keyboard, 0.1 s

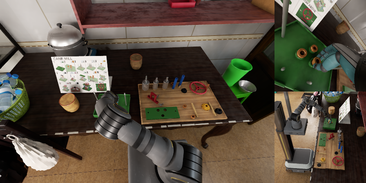R -157 739 464, -2 99 -11, 17 11 98, 20, tips 13 22 104, 17 55 106, 3 54 105. Base. Camera 1542, 0 79 61, 100 0 0

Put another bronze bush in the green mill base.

> f1 s1 i1 x15
